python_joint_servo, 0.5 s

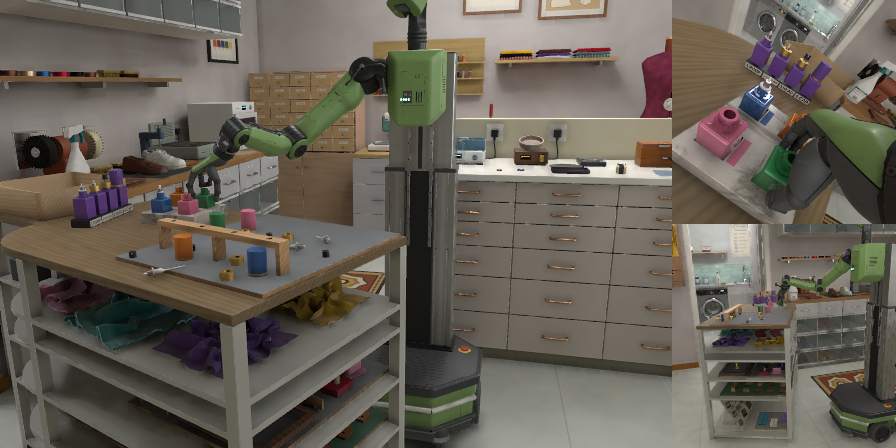R joints 29 40 74 -95 72, 516 -560 940, 3 0 -100, 2 -100 0, 55, tips 15 12 124, 24 82 126, 7 82 125, -10 40 66. Torso joints 748. Base. Camera 2022 306 1260, -93 -28 -24, -29 96 -2
arm.servo_j([0.506, 0.698, 1.295, -1.656, 1.254])
arm.gripper.move(0.055)
arm.move_thumb(0.015, 0.012, 0.124)
arm.move_index(0.024, 0.082, 0.126)
arm.move_middle(0.007, 0.082, 0.125)
arm.move_ring(-0.010, 0.040, 0.066)
torso.move(0.748)
base.move(0.000, 0.000, 0.000)

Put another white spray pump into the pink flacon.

arm.servo_j([0.588, 0.733, 1.376, -1.811, 1.201])
arm.move_thumb(0.015, 0.013, 0.124)
arm.move_middle(0.006, 0.082, 0.125)
arm.move_ring(-0.010, 0.040, 0.065)
